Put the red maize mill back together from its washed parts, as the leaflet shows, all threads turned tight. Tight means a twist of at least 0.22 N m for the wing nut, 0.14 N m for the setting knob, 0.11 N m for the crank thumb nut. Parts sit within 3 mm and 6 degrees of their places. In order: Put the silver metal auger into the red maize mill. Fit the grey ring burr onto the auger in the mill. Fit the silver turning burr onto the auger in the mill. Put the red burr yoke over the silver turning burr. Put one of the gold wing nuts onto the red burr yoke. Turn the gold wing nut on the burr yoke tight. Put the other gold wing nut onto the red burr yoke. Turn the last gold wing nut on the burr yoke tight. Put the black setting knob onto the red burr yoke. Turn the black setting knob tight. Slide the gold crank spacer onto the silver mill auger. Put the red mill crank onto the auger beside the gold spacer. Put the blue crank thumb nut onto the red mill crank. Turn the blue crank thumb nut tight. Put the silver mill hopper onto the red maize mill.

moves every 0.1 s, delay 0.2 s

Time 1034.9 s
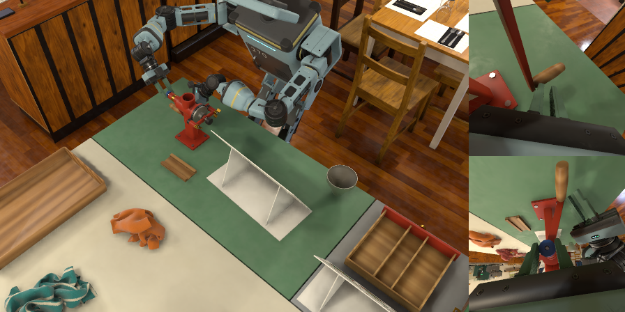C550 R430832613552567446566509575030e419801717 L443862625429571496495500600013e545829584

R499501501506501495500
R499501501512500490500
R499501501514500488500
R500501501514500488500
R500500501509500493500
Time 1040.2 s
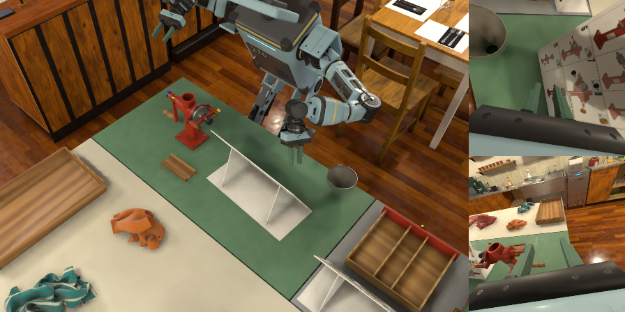C550 R419787655450540423416500554051e428790768 L569839520511585448411486457026e635808572

L554501474497484490500
L546506477497488491500
L536511482498492493500
L520519490498495496500
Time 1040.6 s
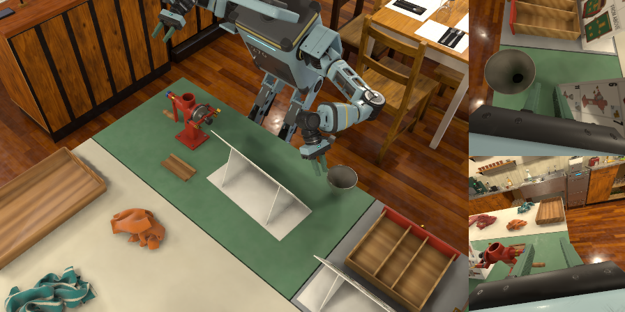C550 R419787655450540423416500554051e428790768 L593838508537580452423497436026e638806574

L506524496
L500517499
L500506500
L500501501
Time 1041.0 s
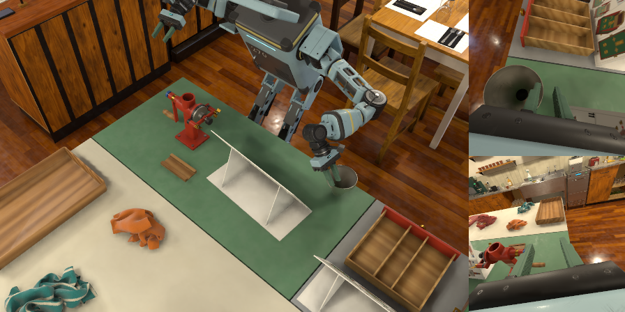C550 R419787655450540423416500554051e428791768 L601847504544577453427500432026e639808575

hold
hold
hold
L499502502
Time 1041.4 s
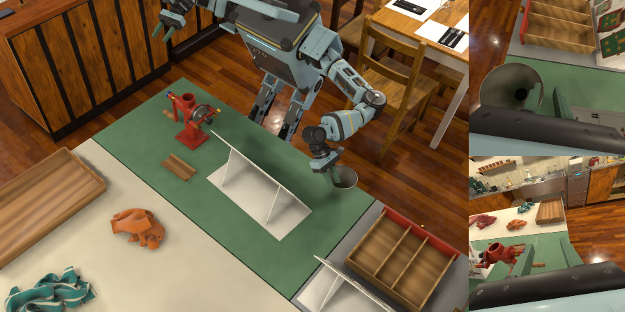C550 R419787655450540423416500554051e428790768 L601847505544577453427500432026e639808575

L499505505501500500500
L500511504
L500515501
L500511500
hold
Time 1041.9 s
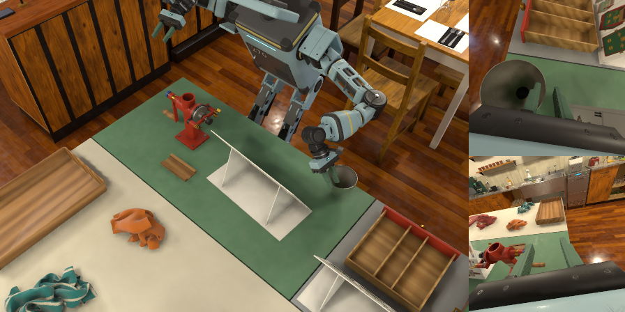C550 R419787655450540423416500554051e428790768 L600851506544577453427500432026e640808575

hold
L500499500500500500474
hold
L500500500
